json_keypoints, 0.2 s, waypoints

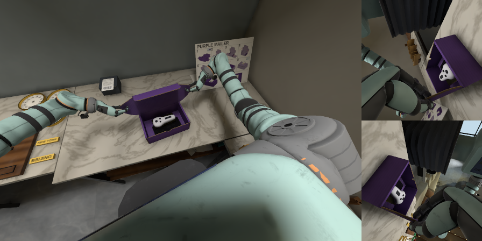R 495 -292 187, 49 65 -57, -80 60 -1, 6, tips 13 27 105, 17 45 106, 3 47 106. L 513 51 185, 42 -71 -57, 86 50 1, 4, tips 13 -29 105, 18 -44 106, 4 -48 106. Base. Head -26 57. Camera 75 -32 664, 46 -24 -86, -44 -90 2
{"right": {"points": [435.9, -370.0, 255.5, 505.6, -299.4, 186.8, 484.6, -283.7, 186.5], "thumb": [12.8, 27.1, 104.8], "index": [17.3, 44.9, 105.7], "middle": [3.1, 46.9, 105.9]}, "left": {"points": [462.9, 135.4, 253.8, 523.6, 56.7, 185.4, 502.6, 44.5, 185.2], "thumb": [13.0, -29.3, 105.1], "index": [17.7, -44.2, 105.9], "middle": [3.5, -48.1, 105.5]}, "base": [0.0, 0.0, 0.000], "head": [-0.458, 0.995]}

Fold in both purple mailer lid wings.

{"right": {"points": [398.9, -343.2, 253.3, 478.4, -283.4, 185.4, 464.8, -268.8, 185.2], "thumb": [14.3, 39.5, 100.2], "index": [17.3, 39.0, 102.2], "middle": [3.6, 44.0, 103.3]}, "left": {"points": [423.8, 113.6, 252.7, 496.2, 45.6, 184.7, 481.0, 32.6, 184.4], "thumb": [13.4, -35.7, 103.1], "index": [17.7, -40.2, 104.8], "middle": [3.5, -46.6, 104.5]}, "base": [0.0, -0.2, 0.000], "head": [-0.457, 0.994]}
